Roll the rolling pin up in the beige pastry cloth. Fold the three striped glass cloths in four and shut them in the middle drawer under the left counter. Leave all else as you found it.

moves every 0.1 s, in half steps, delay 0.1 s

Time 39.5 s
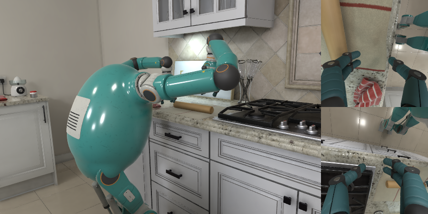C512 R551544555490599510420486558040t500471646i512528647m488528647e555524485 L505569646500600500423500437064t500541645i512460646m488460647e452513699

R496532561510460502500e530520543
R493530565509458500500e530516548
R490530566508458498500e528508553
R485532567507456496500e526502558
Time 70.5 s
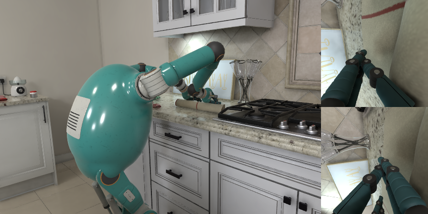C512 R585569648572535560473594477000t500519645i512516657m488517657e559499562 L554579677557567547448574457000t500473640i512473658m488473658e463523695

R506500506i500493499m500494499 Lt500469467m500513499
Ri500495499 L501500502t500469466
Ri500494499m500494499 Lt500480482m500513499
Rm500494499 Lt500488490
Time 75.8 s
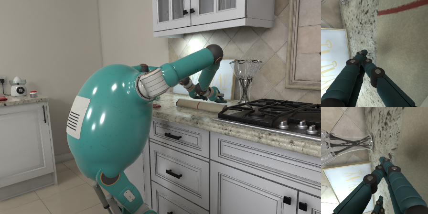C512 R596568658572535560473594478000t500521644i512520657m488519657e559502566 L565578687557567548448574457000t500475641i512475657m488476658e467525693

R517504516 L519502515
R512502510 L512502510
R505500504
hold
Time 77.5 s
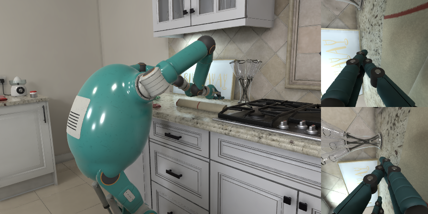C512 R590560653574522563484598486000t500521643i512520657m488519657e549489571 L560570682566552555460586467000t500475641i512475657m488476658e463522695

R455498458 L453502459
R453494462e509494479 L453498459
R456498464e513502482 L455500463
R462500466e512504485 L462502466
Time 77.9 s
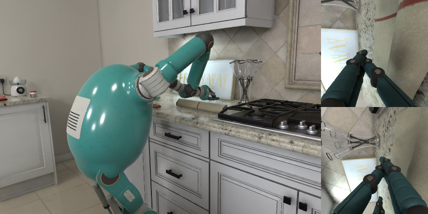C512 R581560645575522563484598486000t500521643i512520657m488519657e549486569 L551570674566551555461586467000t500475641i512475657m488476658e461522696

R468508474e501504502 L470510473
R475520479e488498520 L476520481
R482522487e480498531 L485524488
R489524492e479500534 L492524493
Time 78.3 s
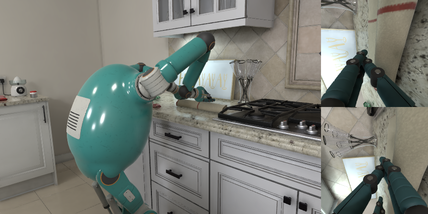C512 R573562638575522562484598486000t500521643i512520657m488519657e549487569 L542572667566551555461586467000t500475641i512475657m488476658e462523696

R495516496e484500525 L495516496
Ri500493499m500494499e491502514
R500512500499500503500i500492499m500493499
Rt500516489i500491498m500492499 L503502501m500512498
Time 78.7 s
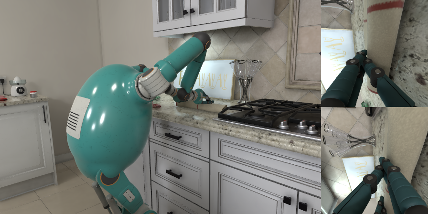C512 R571564636575521563485598487000t500521644i512518657m488517656e545486574 L540576666566551555461586467000t500475641i512475657m488476658e463525696

R500510500i500489498 Lm500511499
Rt500519487i500488498m500491499 Lm500512498
Rt500521485i500488497m500489498 Lm500515498
Rt500523483i500485497m500487498 L500500500m500517497
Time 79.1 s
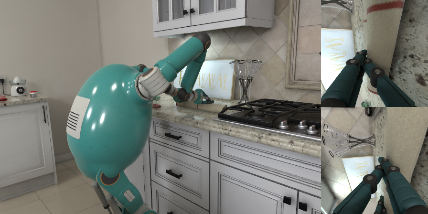C512 R571564637575521563484598487000t500520644i512517657m488517657e545486573 L541576666566551555461586467000t500475641i512475657m488475658e463525696

Rt500525481i500484496m500482496 Lm500520496
Rt500527478i500484496m500481496 Lm500522496
Rt500529476i500482496m500480495 Lm500523495
Rt500531474i500482496m500486497 Lm500525494
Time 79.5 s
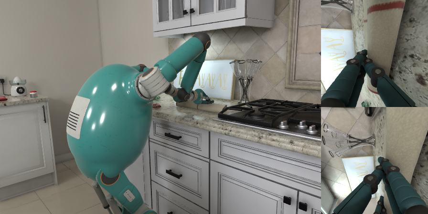C512 R571564636575521563484598487000t500521644i512516657m488518657e545486574 L541575666566551555461586467000t500476642i512476657m488477658e463525696

R503508501t500533471i500481495m500490498 L501502502m500526494
R507508505t500534468i500479495 L506502506m500527493
R512510510t500534468i500478494m500489498e498504505 L512504510m500528492
R519512515t500534468i500477494e494502510 L519504515
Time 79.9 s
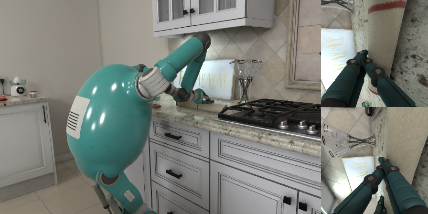C512 R572564637575521563484598487000t500522643i512518657m488519657e545486573 L541575667566551555461586467000t500476642i512476657m488480657e463525696

R524512519t500534467i500476494m500487497e493504513 L522504520t500486490
R525514521t500535466i500475493m500485497e492506515 L525504521t500484488m500528490
R525514521t500535465i500474492e492506515 L525502521t500482487m500529489
R524514519i500473492m500486497e494508514 L525500521t500481485m500518495
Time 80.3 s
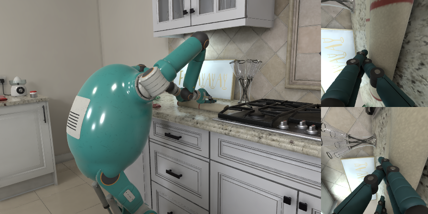C512 R576564641575521563484598487000t500523643i512517657m488517657e544485575 L546576671566551555461586467000t500475641i512475657m488486655e462525696

R525514521t500524480i500472491m500484496e494506514 L525500521t500479483m500507500
R526514523t500515489m500483496e498510513 L526502523t500478481m500505500
R524512519t500513491i500472491m500482495e504512507 L525500521t500484488m500508499
R524512519497500499500t500514491i500473491m500482495e503514510 L524498519t500488491
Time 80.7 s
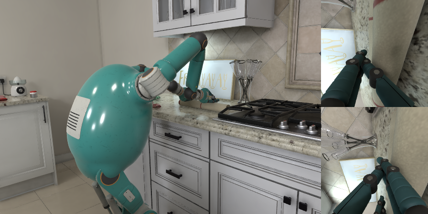C512 R582564645575521563483598487000t500520644i512513656m488514656e542486577 L551576675566551555461586467000t500473640i512474658m488480657e463525696

R521512518i500473491m500481495 L523500517t500486489
R516512514i500473491m500482495 L516502514t500489492
R511510508i500473491m500481494 L510500511
Ri500473490 Lt500488491
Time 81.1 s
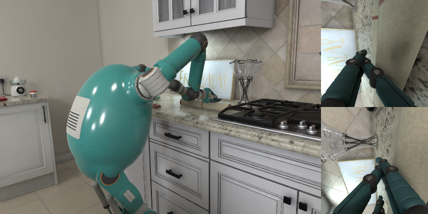C512 R585564649575522563484598486000t500519645i512511656m488513656e543487578 L555576678566551555461586467000t500474640i512474658m488480657e463525695

Ri500472490m500480494 Lt500486489
Rt500516490i500488497 Lt500484487
Ri500496499 Lt500482485
Ri500497499m500480493 Lt500480484
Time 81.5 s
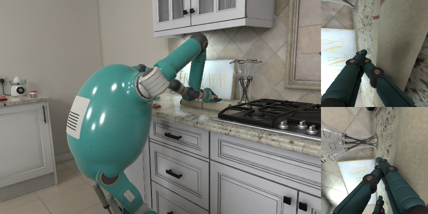C512 R586564649575522563483598486000t500519645i512512656m488512656e543487578 L556576679566551555461586467000t500474640i512474658m488480657e463525696

Ri500494499m500479493 Lt500479482
Ri500492498m500478493 L503502501
Rm500478493 Lt500487490
R504510503i500490498 L505500502t500490492
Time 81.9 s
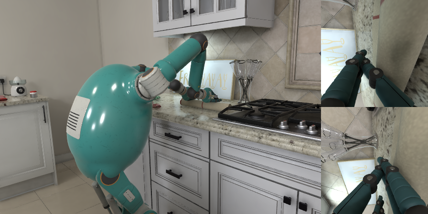C512 R586564649575522563483598486000t500519645i512514656m488512656e543487578 L556576679566551555461586467000t500472640i512473658m488479657e463525696

R511510508i500490498m500477493 L508500507
R517510516i500489498m500477492 L516502514t500488491
R525510521i500488497m500476492 L525504521t500485488
R528510524 L528504524t500483487
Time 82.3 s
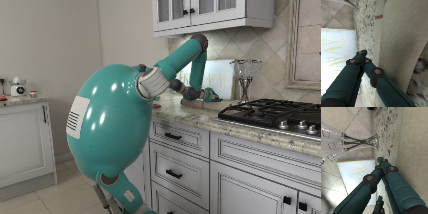C512 R588564651575522562483598486000t500519645i512515657m488512656e543488578 L558575681566551555461586467000t500474641i512474657m488481657e463525695

R529510525m500476492 L529504525t500482485
R529510525i500486496 L529504525t500481484
R529510525i500485496m500475492 L529504525t500479482
R528510524i500485496m500475491 L528502524t500478480
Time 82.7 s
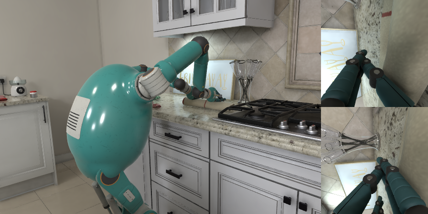C512 R595564656575522562483598486000t500519645i512513656m488512656e544491579 L564575686566552555460586467000t500473640i512474658m488480657e465526694

R528508524i500485496m500474491 L529504525t500477479
R526508520i500484496m500473491 L526504523t500476477
R520506517t500516490i500483496 L520502517t500475475
R515506510i500482495m500473491 L512504510t500473474
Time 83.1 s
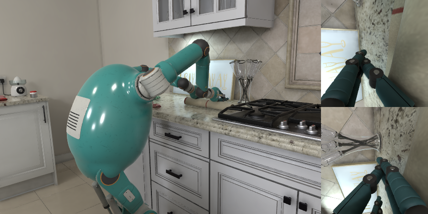C512 R600565661575522563483598486000t500519645i512513656m488512656e545494581 L570575691566552555460585467000t500472639i512473658m488479657e467526693

L505504504t500472472
Ri500482495m500472490 Lt500472471
Ri500481494m500473490 Lt500471469
Lt500470467
Ri500480494m500472490 L499498498
Rm500473490 L495488496t500470466
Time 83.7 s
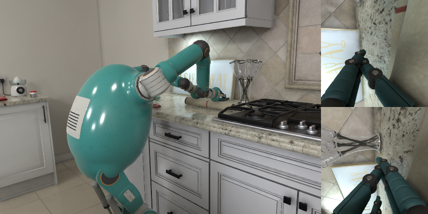C512 R601565662575522563483598486000t500518645i512512656m488510656e546495581 L571575692566552555460586467000t500470638i512471658m488477657e467526693

Ri500480494 L491482491t500470465m500514498
Rm500472489 L486484487t500485487
Ri500479493 L476490481t500490492
L468496474t500491493
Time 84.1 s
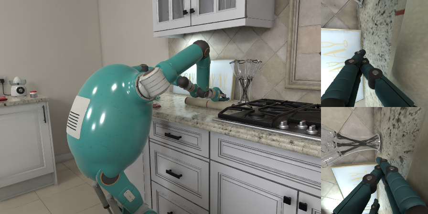C512 R601565662575522563483598486000t500518645i512512656m488510656e546495581 L569573690566551555460586467000t500470638i512471658m488477657e466525693

Ri500478493 L464500471t500490493
L465500469t500490493
L467504472
Ri500478493 L473508478
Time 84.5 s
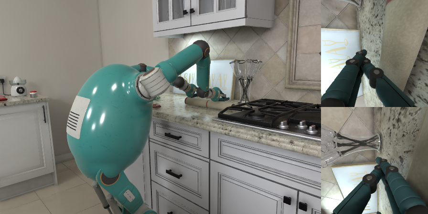C512 R601565662575522563483598486000t500518645i512511656m488509655e546495581 L561572683566551555461586467000t500473640i512474658m488480657e464523695

L480514483
Ri500477492 L490520489
R498498496m500474490 L494518494
R494488494 L499510498
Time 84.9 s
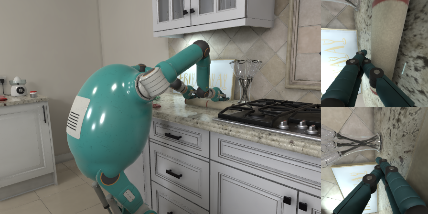C512 R601565662575522563483598486000t500518645i512511656m488509655e546495581 L557574680566551555461586467000t500473640i512474658m488480657e463525696

R487482489i500480493e508486480 L500502500m500512498
R476484481i500493499m500490498e510486477 Lm500513498
R467490472i500497500m500497500e501480481 Lm500515498
R463494468i500497500m500498500e495478487 Lm500516497e502494499
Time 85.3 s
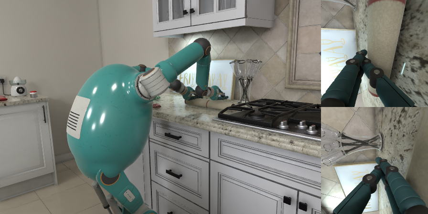C512 R599562660575522563483598486000t500518645i512510655m488509655e547492578 L557575680566551555461586467000t500473640i512474658m488480657e463525695

R463496468m500495499e494480489 Lm500517497
R465496469e494482492 Lt500487490m500514498
R471506475i500492498e490490503 Lt500488491m500519496
R480518483e484498517 Lm500517497
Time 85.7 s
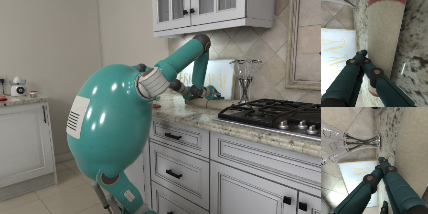C512 R590561652575521563484598486000t500521644i512518657m488516657e545488575 L557575680566551555461586467000t500474640i512474658m488479657e463524695

R489518492m500494499e487502518 Lm500520496
Ri500494499m500494499 Lt500486489m500520496
Rt500516489m500493499 Lm500521495
Rt500519487m500492498 Lt500487491m500523495
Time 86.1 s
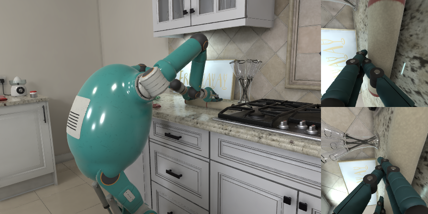C512 R587563650575521563484598486000t500521644i512515656m488516657e543487578 L557575680566551555461586467000t500474641i512474658m488480657e463524695

Rt500521485i500492498m500491498 Lt500487490m500524494
R501508502t500523483i500491498m500490498 L504502503t500485488m500525493
R506510506t500524481i500490498m500490498 L507502505t500483486m500528492
R513512511t500526479i500491498m500489498 L513502511t500481485
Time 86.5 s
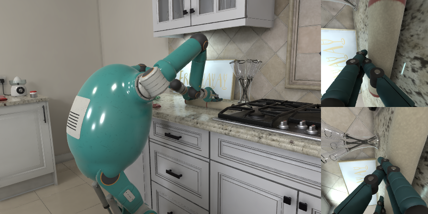C512 R587563650575521563484598487000t500522643i512516657m488516657e543487578 L557575680566551555461586467000t500474641i512475658m488482657e463524695

R518512517t500527477i500490498m500487497 L520502517t500480483
R525512521t500529475i500488498 L526502523t500483487m500527492
R528512524t500531472m500485497e501514511 L529500525t500487491m500511498
R530514527t500521483i500485497e502518512 L532500526t500488491m500506499
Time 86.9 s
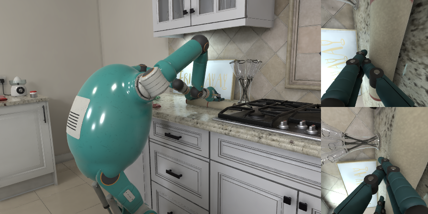C512 R592563654575521563484598486000t500523642i512517657m488516657e544489578 L561576684566551555461586467000t500473640i512474658m488483657e464525695

R530512527t500514490m500484496e508520507 L532498526t500488491m500504500
R529512525t500512491i500482496m500482496e509524509 L532498526t500487491m500506499
R529512525t500513491i500482496m500482495e506522511 L530500527t500487490
R529510525i500481495m500481495e507524510 L529502525t500488491m500508499
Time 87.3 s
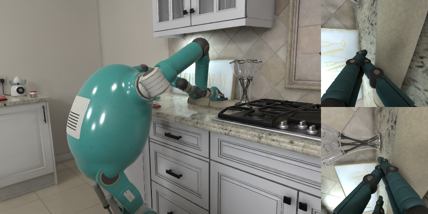C512 R599564659575521563484598486000t500520644i512514657m488513656e545493580 L568576689566552555460586467000t500473640i512474658m488479657e466525693

R532510526e508528511 L531502524t500489492
R532512526m500482494e512528505 L531502524t500488491
R532512526i500482495e519534501 L530504527t500486489m500507499
R531512524i500481494m500481494e523536497 L529504525t500485488m500508499
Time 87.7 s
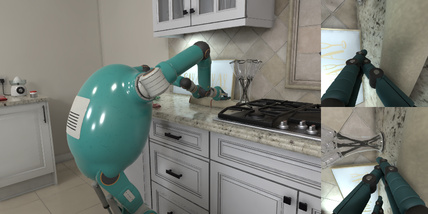C512 R605564665575521563484598486000t500519645i512513656m488511656e546497581 L575575695566552555460586467000t500473640i512474658m488478657e469526692

R528512524e522538495 L528504524t500483486e506506494
R524512519i500480494m500482494e520534496 L522506520t500481484e511506490
R518510513i500480493m500481494e516528496 L516506514t500480483m500508499
R511510508i500480493 L509506509t500479481m500508499
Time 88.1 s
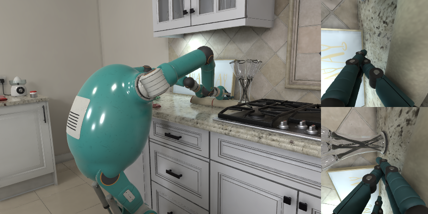C512 R610564669575522563483597486000t500519645i512511656m488511656e550503580 L580575699566552555460585467000t500472639i512473658m488477658e471527690

Ri500479493 Lt500478480m500508499
Rm500481494 L501504502t500477478
Ri500479493m500480494 Lt500476477
Lt500475475
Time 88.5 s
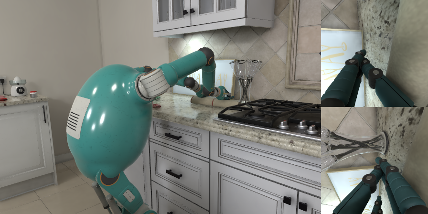C512 R611564670575522563483598486000t500519645i512510655m488511656e551504580 L581575700566552555460585467000t500471638i512472658m488476658e472528689

Lt500474473
R502504499 L500500500t500473472
R502496499m500479493e507502492 L500492500t500472470
R500482500i500479493e510498485 L500480500t500471468
R499466498i500481494m500484495e512492480 L497466499t500480481
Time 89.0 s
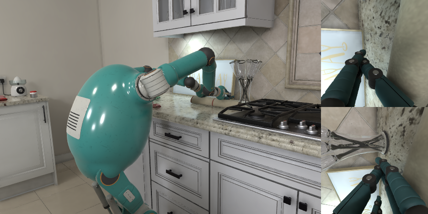C512 R611564670575522563483597485000t500519645i512510655m488511656e552504579 L581575700566552555460585467000t500470638i512471658m488475658e472527689

R496460497i500494499m500495499e514490475 L494460497t500488490
R495462496499498498500i500497500m500497500e515490472 L494460494t500491493
R495470491495492498500i500497500m500497499e514484467 L493466490497504504500t500491493
R493476488487486498500i500495499m500495499e518480457 L490470489496508509500m500509499
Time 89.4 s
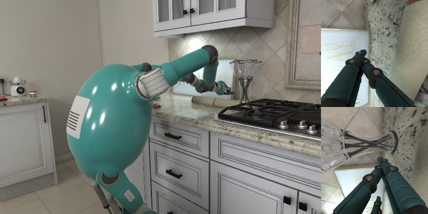C512 R610556669575522563484598485000t500520644i512514657m488515657e554502574 L580567699566551555460586467000t500472639i512473658m488477658e471523690

R490478481481480499500m500493498e518478448 L484470483496510514500e493482504
R487476471478476498500m500495499e514470441 L479470473497510515500e486466503
R482482462476476497500e510468438 L473476467495510516500e484464504
R481482456476476497500i500494499m500497500e507466435 L470472461495512516500
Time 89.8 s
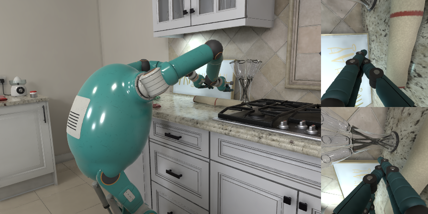C512 R608551665566529569488595471000t500521644i512516657m488515656e558496563 L577561695564559549451581468000t500473640i512474658m488478657e468517691

R479478452476474497500e502464436 L468472456495512516500
R478484446476474497500m500495499e500468432 L465478451495512516500
R478488441476476497500i500494499m500492498e494466433 L463482447495512516500
R477490440474476498500e484460443 L464484444495512516500
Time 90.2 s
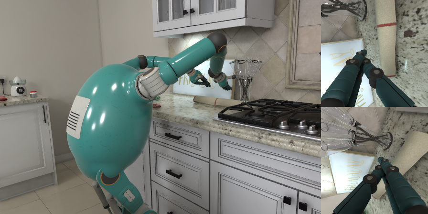C512 R603548655553541574497588453000t500521644i512516657m488517657e558489548 L569555685561568541439573470000t500473640i512474658m488478657e464510691

R474490439474474498500m500495499e471448454 L463482443495512516500
R474494439474474498500m500497500e460440467 L463486443495510516500
R481494447478478496500t500514491m500494499e463450477 L469490451496508514500
R487496462483484498500m500496499e480474479 L479496464497508511500
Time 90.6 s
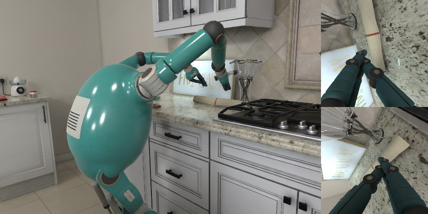C512 R596546640538556574511577437000t500521643i512516657m488516657e553479537 L560551671555577533427563474000t500473640i512474658m488478657e463505691

R490498472487488500500i500494499m500494499e491488478 L484498474496506509500
R490498476488490499500i500494499m500495499e498498474 L485498476497504508500
R488500473487488498500i500494499m500493499 L483498473497506508500
R483498464483482498500m500495499 L480496463497508511500
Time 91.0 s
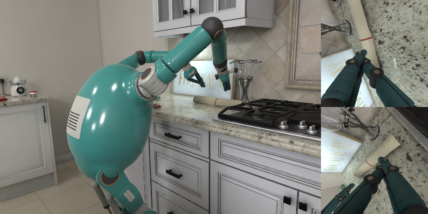C512 R593546634532562571517570431000t500522643i512517657m488517657e551476532 L556551665551581529422558477000t500473640i512474658m488478657e463503690

R478498458477476499500i500494499m500496499e529546435 L475498457496510514500
R477500453474474498500m500495499e524546442 L475500452495512516500
R478498455476474497500m500493499e515536456 L475500452495512516500
R477502456476476497500i500494499e512530467 L476502454495512516500
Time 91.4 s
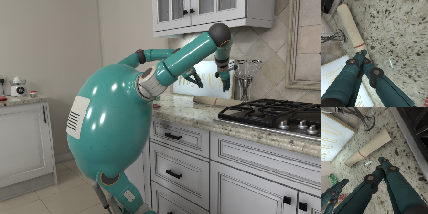C512 R588546624521573565530558424000t500522643i512517657m488516656e555483519 L550550655545587523415549481000t500473640i512474658m488478657e464501688

R478500455476476497500e507522474 L476498454495512516500
R478502455474474498500m500495499e504514482 L477500453495512516500
R479504457474474498500e501506488 L477502453495512516500
R479504459476476497500 L479498452495512516500
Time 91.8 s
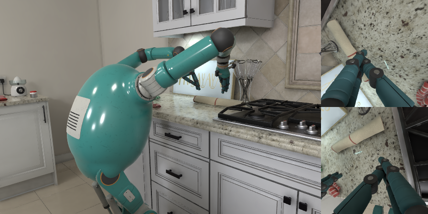C512 R582546614511584553547543423000t500522643i512517657m488517657e557489513 L545550645536592516408538488000t500473640i512474658m488478657e466499686

R478508458477476499500m500493499 L479504452495510516500
R478506458477476499500e503510494 L479502452495512516500
R479508459474476498500 L479504452495512516500
R479510459474476498500m500495499 L481504451495510516500
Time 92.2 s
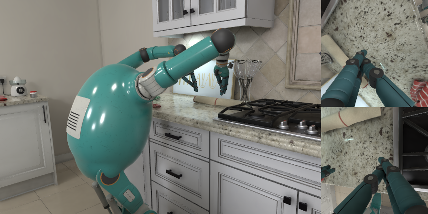C512 R577548605504592539561528426000t500522643i512517657m488517657e557489511 L540551634525596510404526495000t500473640i512474658m488478657e470499682

R477510460476474497500 L483506450495512516500
R477512460476476497500 L483506450495512516500
R477514460476478497500m500496499 L484508452495510516500
R477514465477478499500 L484508457496510514500
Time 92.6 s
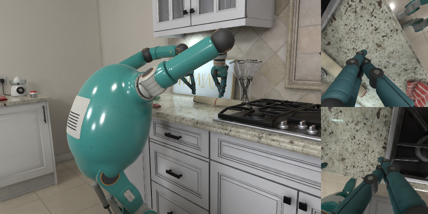C512 R571550595501598522575514435000t500522643i512517657m488517657e557489511 L535552623514599505401514503000t500473640i512474658m488478657e476499677

R479512468479478500500m500497500 L485508458495510512500
R483512473481482499500m500497500 L488508464497508511500e518500479
R485512476486486499500 L491508471497508511500e515498481
R487510480488488499500m500494499 L493506474497506508500e514502484
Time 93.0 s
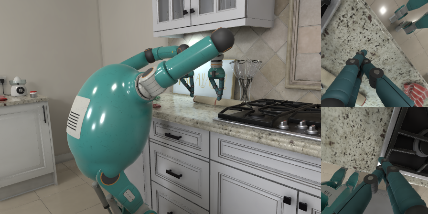C512 R567553588500600507584504446000t500522643i512517657m488518657e556489512 L532554615505600502401505509000t500473640i512474658m488478657e480500672

R492508484488490499500 L493506479498504505500
R493504488491492500500 L496504484498504505500
R494504492495494498500 L497502490
hold
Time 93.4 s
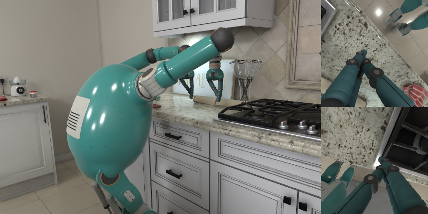C512 R565555585500600500588500452000t500522643i512517657m488517657e557489512 L531555611500600500401500513000t500473640i512474658m488478657e482501669

L499500498
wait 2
Lt500490493i500510499m500507499
Lt500507504i500500499m500497500
Lt500538515i500481498m500477498
Lt500571515i500466495m500457493
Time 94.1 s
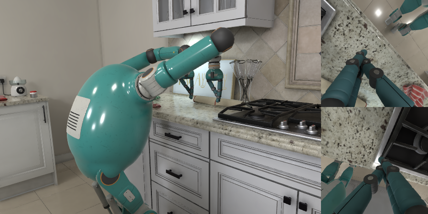C512 R565555585500600500588499452000t500522643i512517657m488517657e556488512 L531555610500600500401500513000t500473640i512474657m488478657e483501669

Lt500598505i500453490m500451491
Lt500570495m500467492
Lm500480493
Lt500517493
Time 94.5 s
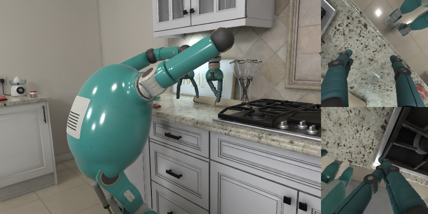C512 R565555585500600500588499452000t500522643i512517657m488517657e557489512 L531555610500600500401500513106t500558652i512434650m488436650e483501669

hold
Rt500511492i500495499m500495499 Lm500498499
Rt500495502i500506500m500506500
Rt500463513i500523500m500523500
